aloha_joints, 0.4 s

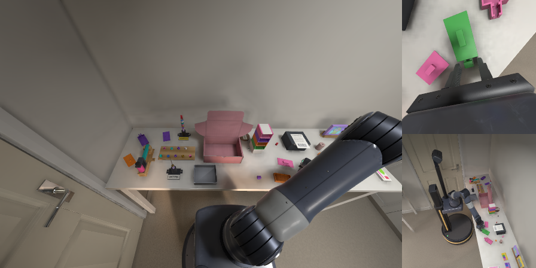R joints 58 54 85 9 26 -23, 357 -438 30, 19 -17 -97, -67 -74 0, 40. Torso joints 529. Base. Head 0 49. Camera 19 152 752, 66 0 -75, 0 -100 0
[1.005, 0.944, 1.491, 0.161, 0.457, -0.401, 0.36, 0.529, 0.000, 0.000, 0.000, 0.001, 0.849]

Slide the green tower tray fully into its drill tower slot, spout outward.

[1.004, 0.972, 1.488, 0.169, 0.432, -0.409, 0.36, 0.529, 0.000, 0.000, 0.000, 0.004, 0.850]
